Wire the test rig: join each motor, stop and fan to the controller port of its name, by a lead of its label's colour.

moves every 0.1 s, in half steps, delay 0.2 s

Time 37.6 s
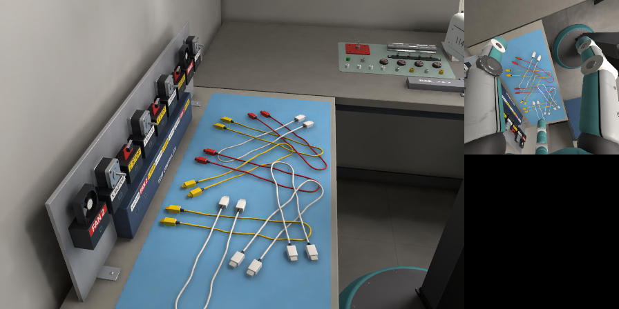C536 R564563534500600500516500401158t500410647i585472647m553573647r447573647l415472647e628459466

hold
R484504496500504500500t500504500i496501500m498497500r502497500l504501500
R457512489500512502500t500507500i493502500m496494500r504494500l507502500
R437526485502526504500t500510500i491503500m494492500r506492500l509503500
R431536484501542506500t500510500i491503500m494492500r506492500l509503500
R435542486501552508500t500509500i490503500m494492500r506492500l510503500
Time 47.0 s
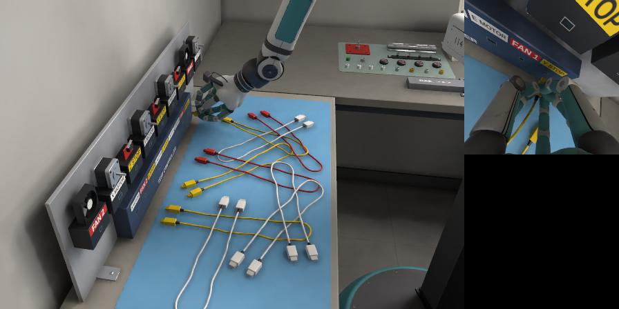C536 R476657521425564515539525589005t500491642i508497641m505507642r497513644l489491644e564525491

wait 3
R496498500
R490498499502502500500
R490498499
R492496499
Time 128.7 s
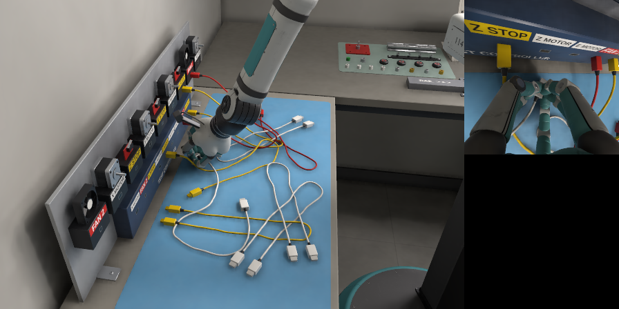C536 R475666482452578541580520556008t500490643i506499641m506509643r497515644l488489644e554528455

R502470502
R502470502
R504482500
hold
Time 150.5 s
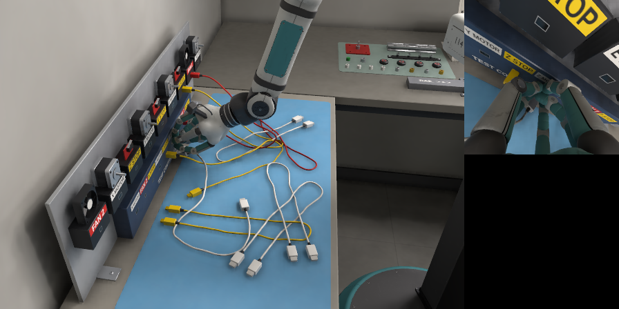C536 R464656483416552513531528591004t500489645i510499645m497501639r494514647l486494647e556529468

R523498497497520492500i500498500m506506504
R529498495497526490500t500496500i503498499m507508502r499501499l497499500
R525498495497528488500t500492500i507498499m508509501r497504499l494498500
R521500496497528488500t500491500i508497500m507508500r496506500l492498500
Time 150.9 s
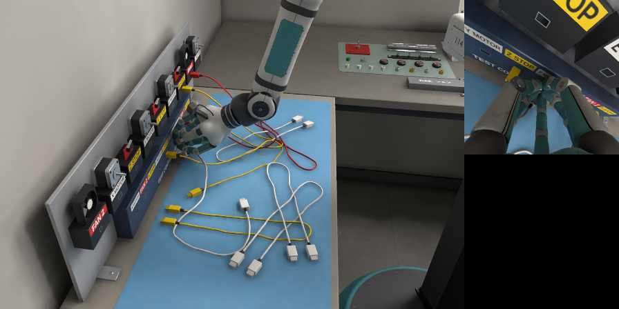C536 R467657483418555518538528588008t500487646i513496647m504507645r491512647l487495646e556527466

R515498496497526488500
R510498497497526488500m502503501
R508498499497526488500
R506500499497518492500
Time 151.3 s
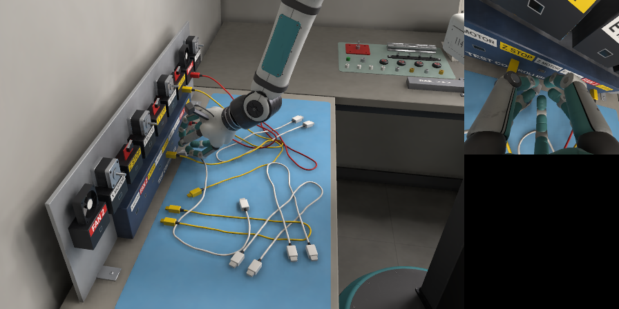C536 R471657483429562532557525578025t500479646i520494646m512516646r488517646l480494646e556524459

hold
R502498502
hold
hold
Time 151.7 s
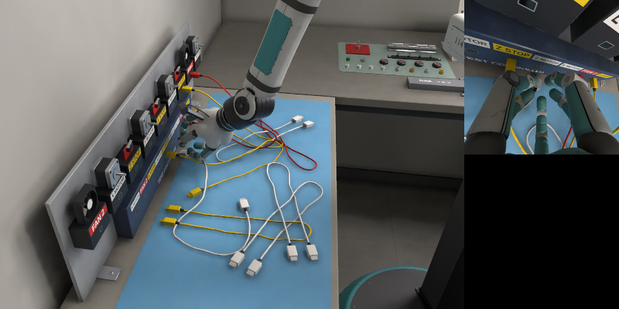C536 R472657482437567539568523569028t500478646i521493647m513518647r487518647l479493646e556523456

hold
R495508506
R489516511
R489520511
R491516505
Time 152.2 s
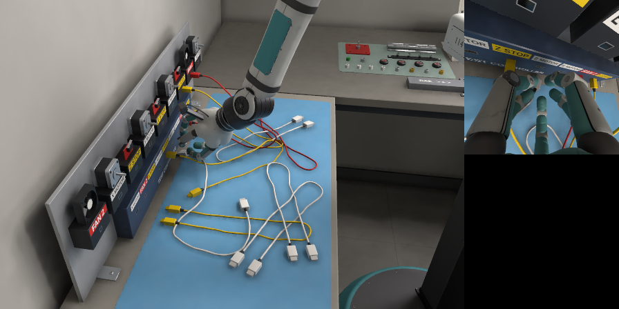C536 R472658483437567539568523570028t500478646i521493647m513518647r487518647l479493646e555524456

R498514502
R502510500t500501501i498501500m498498500r501499500l501500501
R504508498t500504501i495502500m497495500r503496500l504501501
R504506498t500505500m497495500l504501500
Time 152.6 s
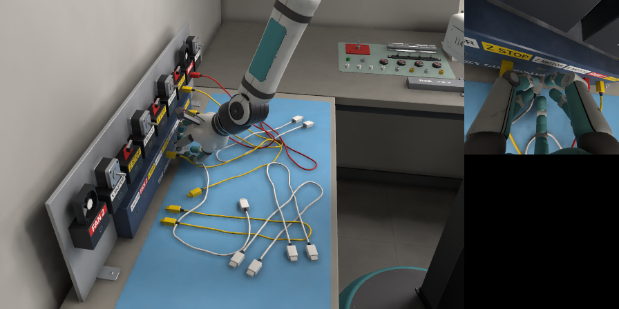C536 R469662484437567539568523569028t500478646i521493647m513518647r487518647l479493646e554528457

R504504498t500506500i495502500m496495500r503496500l506502500
R506504499t500506500i495502500m496495500r503496500l506502500
R506502499t500505500i495502500m496495500r503496500l505502500
R504502498t500506499i494502499m496495499r503495499l506502499
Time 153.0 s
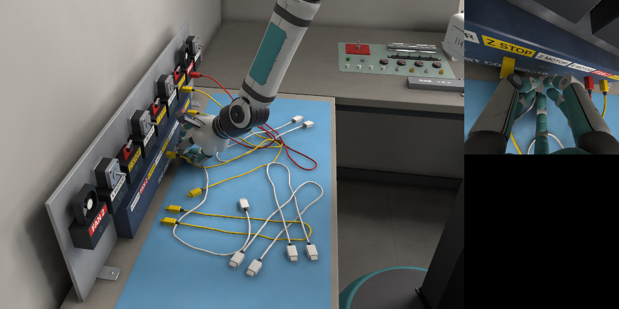C536 R470664484437567539568523570018t500483647i516495647m510513647r490514647l483494647e554530457

R504502500t500506499i494502499m496494500r503495499l506502499
R504502500i494502499m495493501r503495499l506502499
R508498501t500505499i493502500m495493500r503495499l501501499
R514496502t500506499i492503501m494492497r504494499
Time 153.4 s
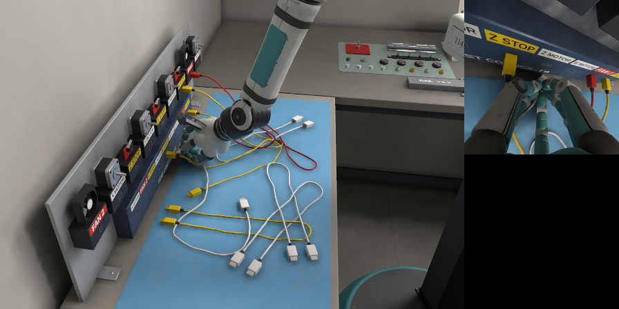C536 R471665483437567539568523570007t500489647i512496647m506509648r492511647l488496648e554530456

R520496504t500507499i491503499r501498498
R526496505t500508498i490504497
R530498505t500509499i489504496r502499498
R532500506t500512497i487504494m495490495r507492495l508503496
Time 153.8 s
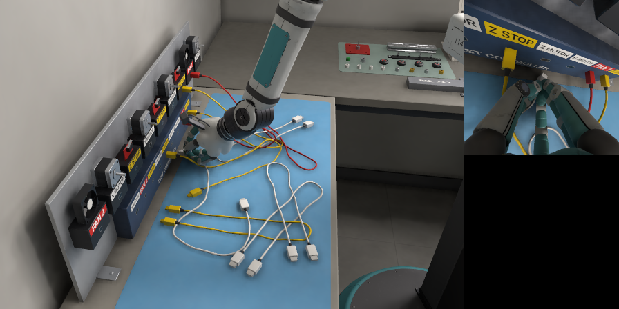C536 R473664483437567539568523570004t500490649i510497652m504507651r492509649l487495648e554529457

R528502505t500510494i483504492m493487493r509489494l512504494
R524502503t500510493m492486493l513504494
R516502502i482504492r509489494
R512502501
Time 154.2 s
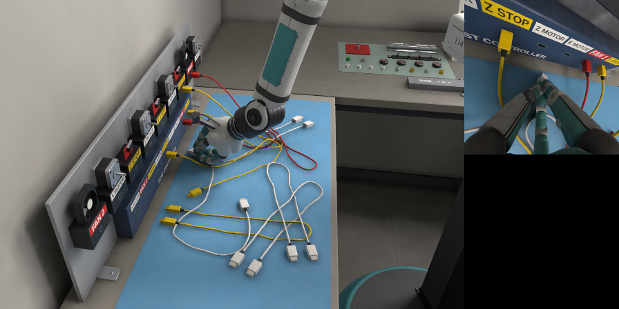C536 R479665484437567539568523570002t500494650i510498652m503507651r492510648l487496648e555527458

hold
hold
R502500502500500500500
hold
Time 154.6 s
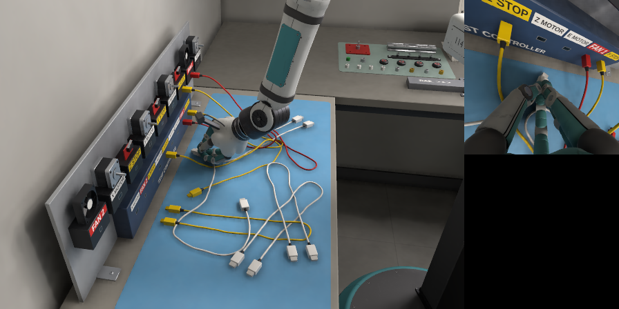C536 R481665484437567539568523570001t500493649i509498651m503506651r492508649l488495648e555527458

Rl511504494
R502498500t500502497i492502496m498495497r504497496l504502496
Rt500486499i509496498m508509499r495509498l491498498
R502496500t500481497i520493495m515519496r489517498l482495498
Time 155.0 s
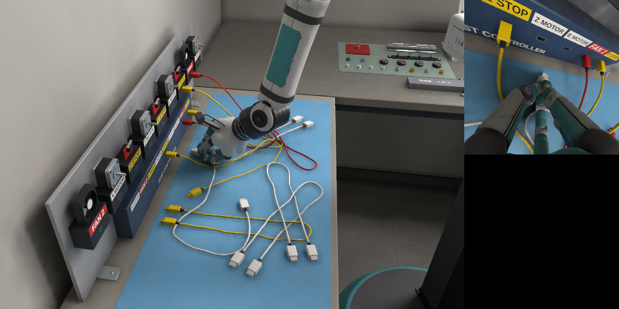C536 R481665484437567539568523570001t500493649i509498651m503506651r492508649l488495648e555527458

R502494500t500478499i523493497m516521498r489518499l481495500
R504494500t500486499i517495497m511515498r488518500l482495500
R506496501r489516501l486496501
R504494502m502502499r491513502l488497501
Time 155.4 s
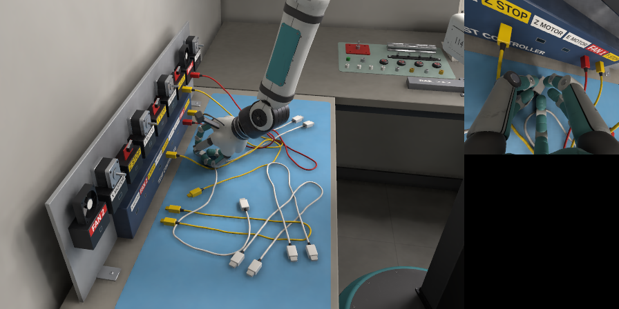C536 R481664484437567540568523570030t500475647i522493648m514519647r488516644l477492645e555526458

R502492502r492511502l490498501
R498488502498500498500r493509503l493499501
R496484502498500496500l496500501
R489480505496498496500r497505502l502501501
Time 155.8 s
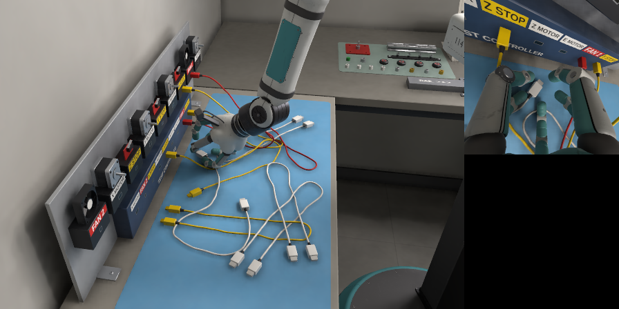C536 R481663485437567539568523570050t500468646i530490647m519526647r480528645l466489646e555525458

R485478504497498494500r502498501l506501501
R481478506495498491500r505493500l506501500
R479482506495498491500l505501500
R483488504r504495499
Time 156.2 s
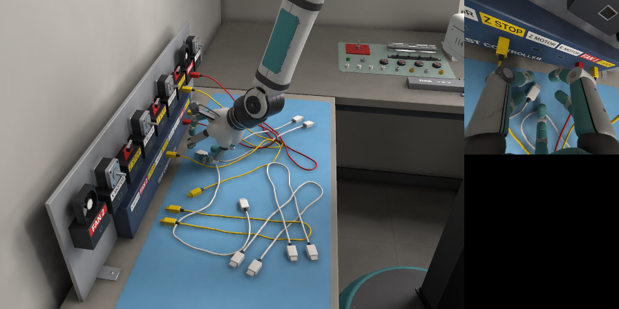C536 R478659485439570537568522570055t500468646i530490647m519526647r476534647l464489647e556521459

R490492503496500498500
hold
hold
hold
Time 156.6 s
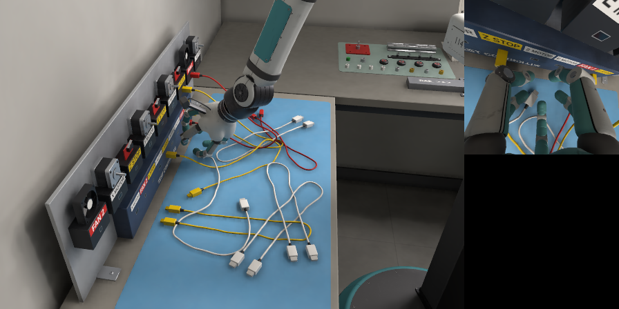C536 R475657486442574535569521570049t500468646i530490647m519526647r481527647l469490647e557519460

hold
R508504499500508498500
R514508498500518498500
R519510496500520500500
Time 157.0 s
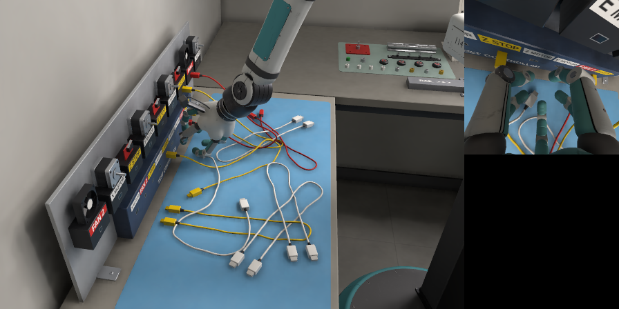C536 R475657486443574535569521569049t500468646i530490647m519526647r481527646l469490647e557519460

R517512496500520500500
R512516497
R506520499502504500500
R502520502
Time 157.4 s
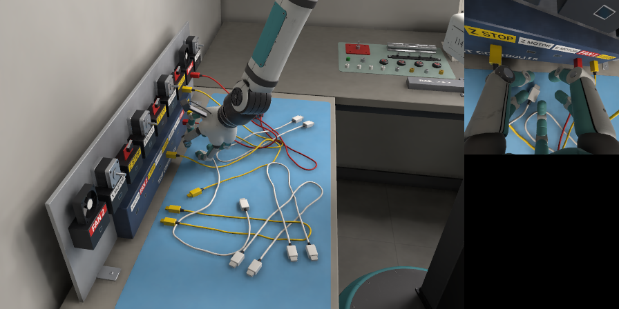C536 R478660485449575543579521558049t500468646i530490647m519526647r481527646l469490647e556522456

R502516502
R502508502
hold
Rr499500501
